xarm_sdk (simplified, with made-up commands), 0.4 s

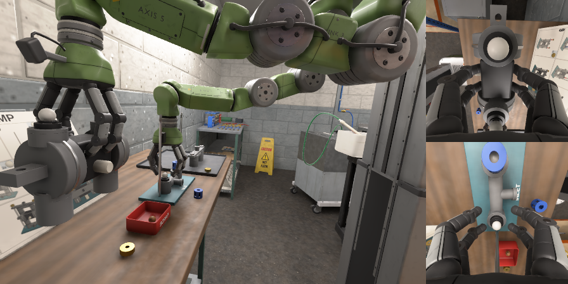R 578 -20 83, 0 0 -100, -100 3 0, 50, tips 19 -34 146, 18 33 146, -18 29 147, -18 -29 147. L 591 343 240, 0 7 -100, 100 -3 0, 47, tips 19 31 146, 18 -32 146, -18 -32 146, -18 31 146. Base. Camera 334 649 318, 14 -97 -18, -99 -15 6
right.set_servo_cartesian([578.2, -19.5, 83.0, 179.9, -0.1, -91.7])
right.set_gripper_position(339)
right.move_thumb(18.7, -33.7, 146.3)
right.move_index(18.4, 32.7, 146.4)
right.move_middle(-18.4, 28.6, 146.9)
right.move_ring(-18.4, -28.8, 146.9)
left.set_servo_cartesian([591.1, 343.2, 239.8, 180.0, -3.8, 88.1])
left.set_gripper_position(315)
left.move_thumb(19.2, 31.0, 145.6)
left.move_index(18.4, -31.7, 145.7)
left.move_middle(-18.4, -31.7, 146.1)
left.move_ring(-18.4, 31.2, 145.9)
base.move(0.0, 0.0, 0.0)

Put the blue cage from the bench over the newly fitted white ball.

right.set_servo_cartesian([549.8, -24.1, 114.1, 180.0, -0.1, -91.7])
right.set_gripper_position(296)
right.move_thumb(18.7, -29.7, 146.3)
right.move_index(18.4, 30.2, 146.4)
right.move_middle(-18.4, 31.1, 146.6)
right.move_ring(-18.4, -30.2, 146.4)
left.set_servo_cartesian([590.4, 342.7, 243.6, 180.0, -4.0, 88.1])
left.set_gripper_position(215)
left.move_thumb(19.1, -3.9, 131.6)
left.move_index(17.4, 18.4, 118.7)
left.move_middle(-19.4, 18.2, 121.0)
left.move_ring(-19.4, -18.9, 118.9)
base.move(0.2, 0.0, 0.0)
